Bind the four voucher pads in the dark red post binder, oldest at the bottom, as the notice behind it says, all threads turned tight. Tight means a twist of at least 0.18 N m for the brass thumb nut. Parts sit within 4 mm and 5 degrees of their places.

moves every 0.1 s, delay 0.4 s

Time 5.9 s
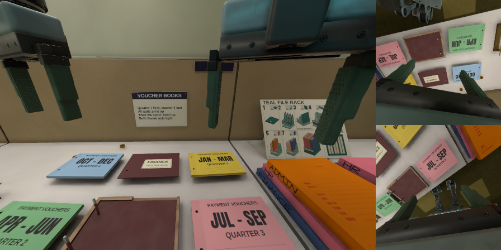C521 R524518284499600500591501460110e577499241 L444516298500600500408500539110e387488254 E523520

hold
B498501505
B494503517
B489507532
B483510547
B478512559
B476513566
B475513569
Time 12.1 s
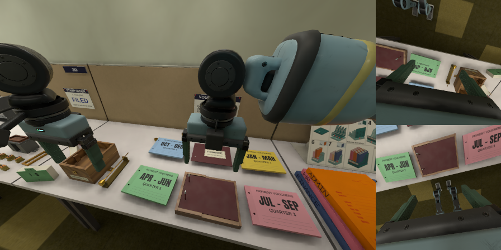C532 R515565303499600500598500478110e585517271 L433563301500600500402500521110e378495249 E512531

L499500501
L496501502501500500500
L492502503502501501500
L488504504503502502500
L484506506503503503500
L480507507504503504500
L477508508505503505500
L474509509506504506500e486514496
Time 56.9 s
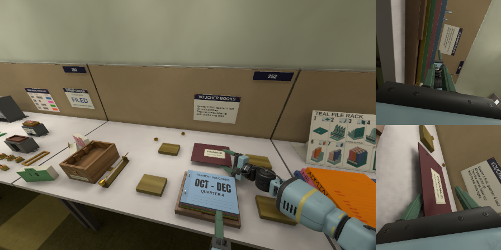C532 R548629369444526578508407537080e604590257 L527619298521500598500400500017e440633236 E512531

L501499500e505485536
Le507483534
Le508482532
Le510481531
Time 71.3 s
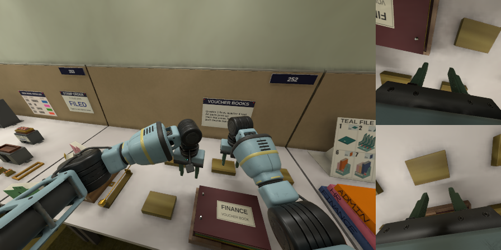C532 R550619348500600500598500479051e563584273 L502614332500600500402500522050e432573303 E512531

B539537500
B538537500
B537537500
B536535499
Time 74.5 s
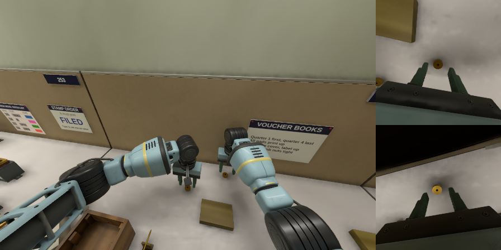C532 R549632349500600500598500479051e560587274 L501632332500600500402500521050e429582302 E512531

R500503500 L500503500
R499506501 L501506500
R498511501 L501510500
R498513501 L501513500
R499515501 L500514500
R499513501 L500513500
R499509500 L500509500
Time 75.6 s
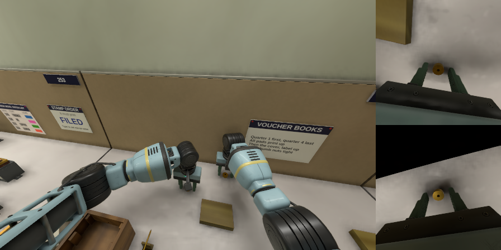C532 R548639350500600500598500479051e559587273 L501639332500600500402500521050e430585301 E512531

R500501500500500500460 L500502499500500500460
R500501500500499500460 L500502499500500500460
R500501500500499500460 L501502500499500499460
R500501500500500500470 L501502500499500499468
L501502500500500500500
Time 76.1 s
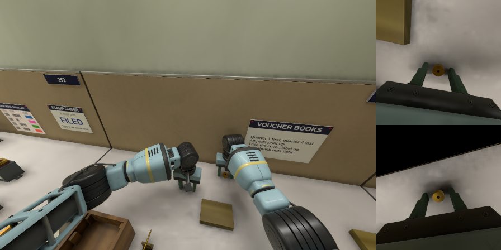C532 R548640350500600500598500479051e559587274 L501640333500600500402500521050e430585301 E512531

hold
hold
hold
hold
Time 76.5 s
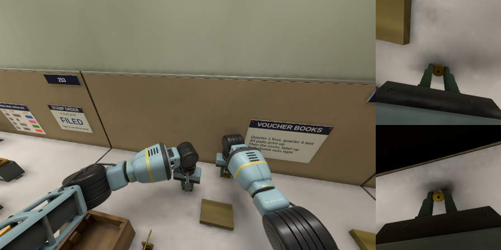C532 R548641350500600500598500479025e559587274 L501640333500600500402500521026e430585301 E512531

hold
R501496500 L502497500
R501490500 L502490499e498493503
R500479499 L500479499
R499470496 L499471496
R498462491 L498463492
R497460486 L497460487
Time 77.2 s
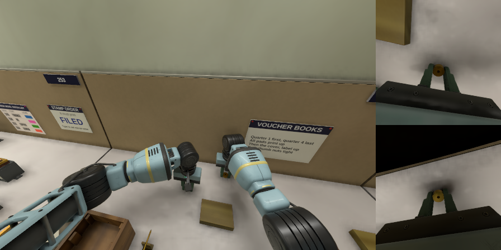C532 R548639349500600500598500479025e559588273 L501639332500600500402500521026e430585301 E512531

R497466486e506503498 L497466486
R497473488500500500500e523495501 L497474487e494489503
R498478489e536488503 L497480489e494485504
R499483490e532486503 L498483490e494485504
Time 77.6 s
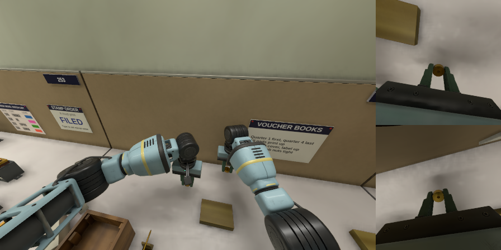C532 R547625347500600500598500479025e560588273 L500625330500600500402500521026e429580303 E512531

R498488491e523489502 L499488492e496488503
R498494495e512493501 L499493496
hold
hold
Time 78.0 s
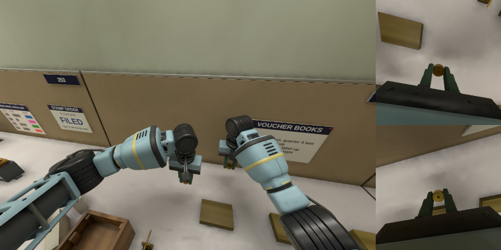C532 R546615342501600501598500479025e569587273 L499615325500600500402500521026e426574304 E512531

hold
hold
B497497500
B492493500
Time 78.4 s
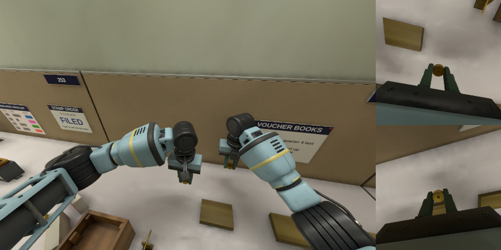C532 R546612340500600500598500479025e575584273 L499612323500600500402500521026e425571305 E512531

B486488500
B481484500
B476479500
B471475500
B467472500
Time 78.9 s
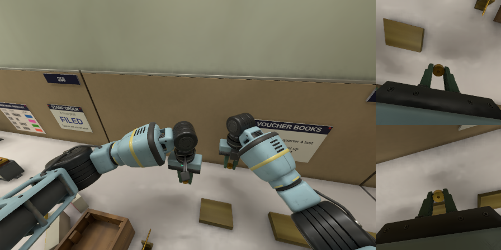C532 R546612340500600500598500479025e575584273 L499612322500600500402500521026e425571304 E512531

B464469500
R500499499 B462467500
B459465500
B458464500
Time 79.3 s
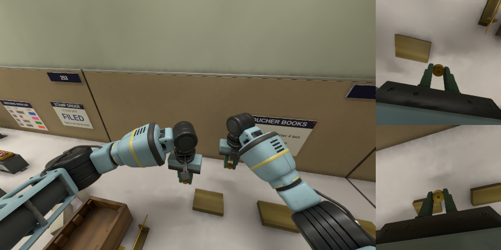C532 R546612340500600500598500479025e575584273 L499612323500600500402500521026e425571305 E512531

B458463500
B458463500
B459464500
B460466500
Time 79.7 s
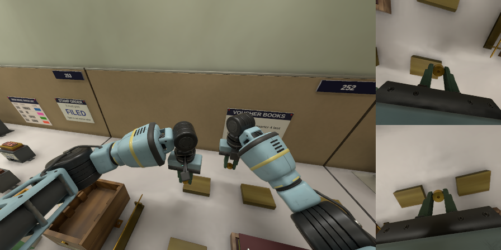C532 R546612340500600500598500479025e575584273 L499612323500600500402500521026e425571305 E512531

B463468500
B467471500
B470474500
B474478500
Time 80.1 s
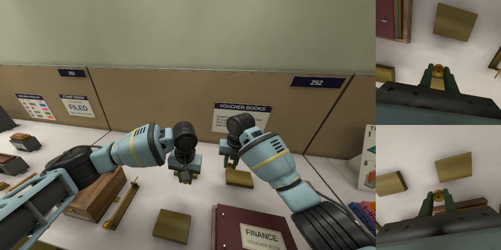C532 R546612340500600500598500479025e575584273 L499612323500600500402500521026e425571305 E512531

B479482500
B484486500
B489491500
B495495500
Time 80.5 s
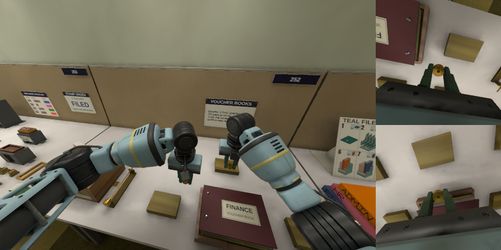C532 R546612340500600500598500479025e575584274 L499612323500600500402500521026e425571305 E512531

hold
hold
hold
hold
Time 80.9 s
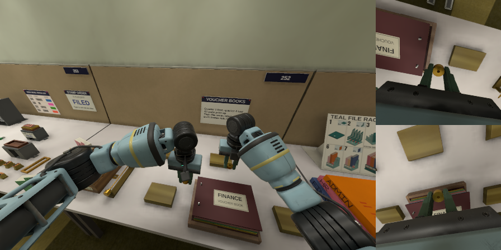C532 R546612340500600501598500479025e575584273 L499612323500600500402500521026e425571305 E512531

hold
hold
hold
R504500498500495500500e508498499 L501500501500495500500
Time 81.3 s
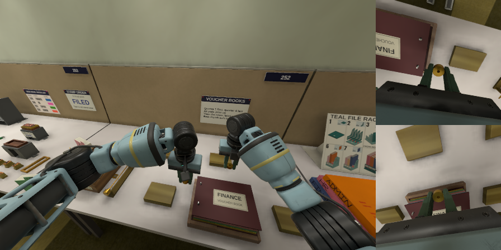C532 R546612340500600500598500479025e575584273 L499612323500600500402500521026e425571305 E512531

R508499495500488500500e518496498 L503500501500489500500e502494502
R515498491500479500500e530492496 L506499501500480500500e503490503
R521499487500471500500e540487492 L508499503500471500500e506495502
R527499484500463500500e549478489 L510499504500463500500e509501500
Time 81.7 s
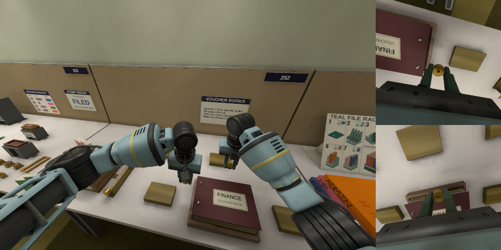C532 R546612340500600500598500480025e575584273 L499612323500600500402500520026e425571305 E512531

R531499481499456500500e553470485 L511500504500457500500e511504500
R534499479499453500500e550470482 L511501505500454500500e512505500
R535498479499453500500e542481479 L511501505500453499500e513506500
R534498479499453500500e534491478 L511502505500453499500e513506499
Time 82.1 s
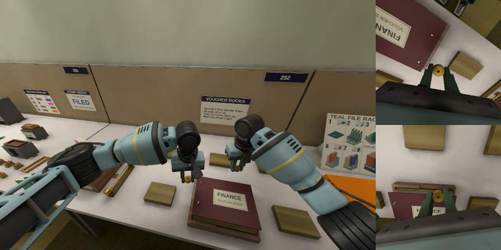C532 R552612336500600501600500509025e587580271 L501612324500600500400500491026e427569306 E512531

R533499480499454500500 L511502504500455500500e514506499
R529499483500459500500 L510503504500460500500e513505499
R524499485500466500500 L508503503500466500500e510505499
R517499490500476500500 L505502502500477500500e507503499
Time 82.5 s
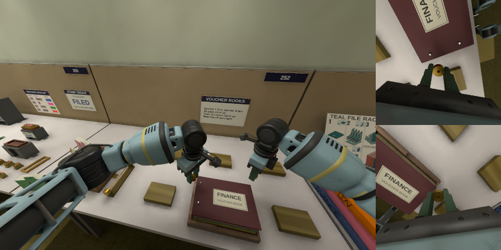C532 R566611328500600501572500570025e608570264 L506612326500600500428500431026e432571306 E512531

R511499494499485499500 L503501502500486500500
R505499497499493499500 L502500501500493500500
R501500499500498500500 L501500500500497500500
L500500500
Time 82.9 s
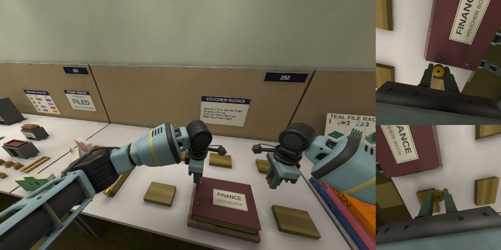C532 R580611319499600500514500599025e619568254 L510613327500600500485500401026e437573305 E512531

hold
hold
L501502500
L503504499
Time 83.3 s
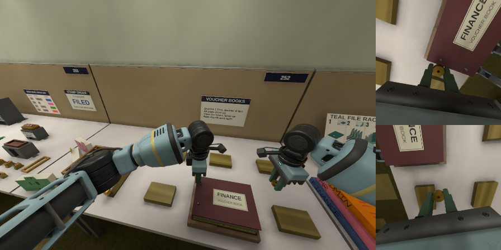C532 R582611318500600500504500600025e621567252 L511614328500600500495500400026e439574305 E512531

L505507498
L507509497
L506509498
L504507499
L501506499
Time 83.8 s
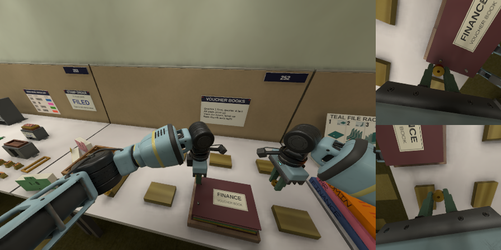C532 R582611318500600500504500600025e621567252 L512615328500600500494500400026e439575305 E512531

L500505500
L500503500
L500502500
hold
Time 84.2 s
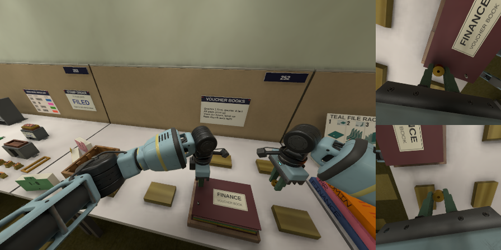C532 R582611318500600500504500600025e621567252 L514618327500600500494500400026e441576304 E512531

hold
L500500500
hold
hold
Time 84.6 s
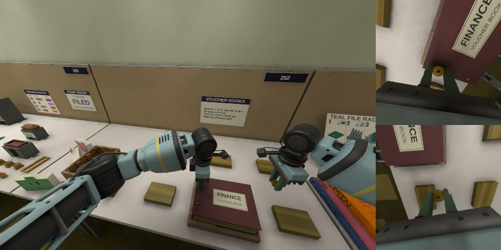C532 R582611318500600500504500600025e621567252 L514620327500600500494500400026e441577304 E512531

L500502500
L500503500500503500500
L499502500500522500500
L500502500500543500500e497492503
L500501500500553500500
L500501500500554500500
L500501500501554500500
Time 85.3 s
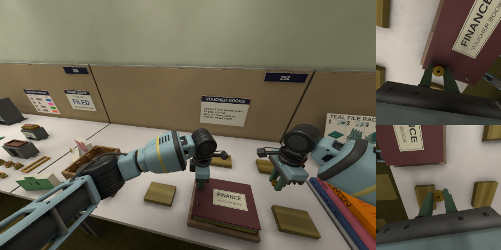C532 R582611318500600500504500600025e621567252 L514621327500600500493500400026e441578304 E512531

L500501500501554500500e497491502
L499501499501555499500
L499501499501554499500
L499501499501555499500
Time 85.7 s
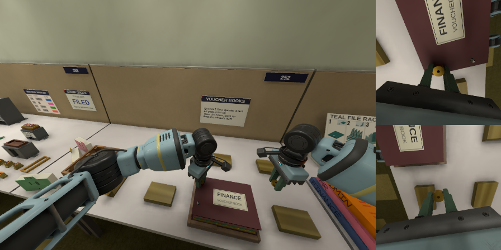C532 R582611318500600500504500600025e621567252 L514621327500600500428500430026e440574305 E512531

L499501499501555499500e497493502
L499501499501554499500
L499501499500554499500
L499501499500555499500
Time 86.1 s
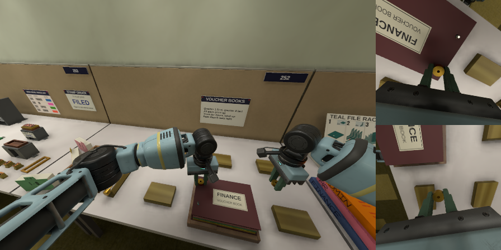C532 R582611318500600500504500600025e621567252 L514621327499600500400499504026e440571306 E512531

L499501500500554499500e497495501
L499501500500555499500
L499501500500554499500
L499501500500554499500e497494501
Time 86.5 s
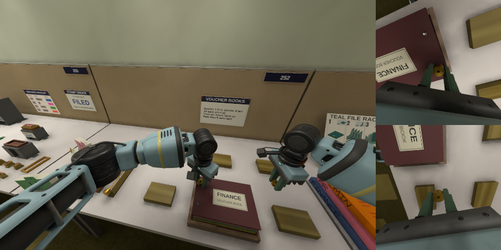C532 R582611318500600500504500600025e621567252 L514621327499600500436500577026e440568307 E512531

L499501500500554499500
L499501500500555499500
L499501500500555499500
L499501501500555499500e498495501
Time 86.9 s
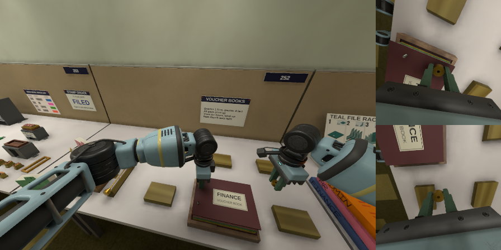C532 R582611318500600500504500600025e621567253 L514621327499600500513500599026e440566307 E512531

L499501501500554499500
L499501501501554499500
L499501501500554499500
L500501501500554499500e497496500
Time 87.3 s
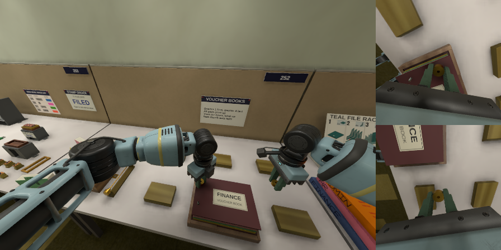C532 R582611318500600500504500600025e621567252 L514621327499600500581501558026e440564308 E512531

L500501501501554499500
L500501501500554499500
L500501501500551499500e499496501
L500501501500532499500
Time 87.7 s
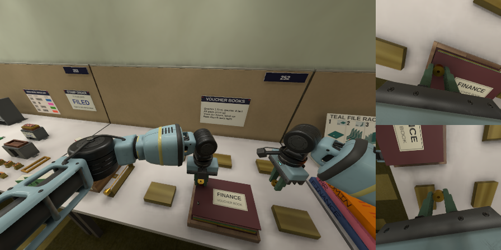C532 R582611318500600500504500600025e621567252 L514621327499600500598501480026e440563308 E512531

L500501500500511499500
hold
hold
L500501500500498499510
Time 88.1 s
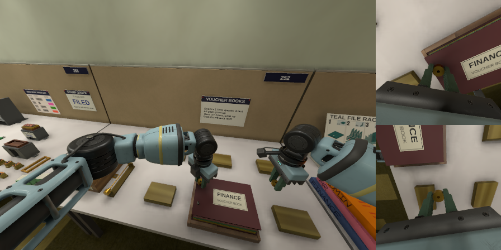C532 R582611318500600500504500600025e621568253 L514621327499600500561501421026e440561308 E512531

L500501500500493499508
L501501501500474499500
L501500501500455499500
L500499500499447500500
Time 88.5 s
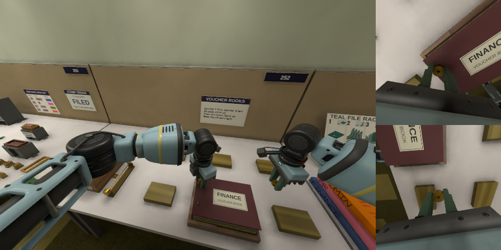C532 R582611318500600500504500600025e621567252 L514621327499600500546500411026e440560308 E512531

L500499500499446500500e500501500
L500500500500446500500
L500500499500445500500
L500500500499446500500
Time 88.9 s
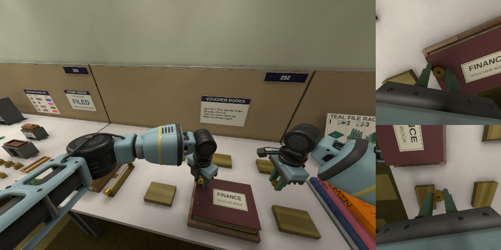C532 R582611318500600500504500600025e621567252 L514621327500600500575500434034e439561308 E512531

L500499500499446500500e501501500
L500499500500445500500
L500499500500445501500
L500500500499446500500
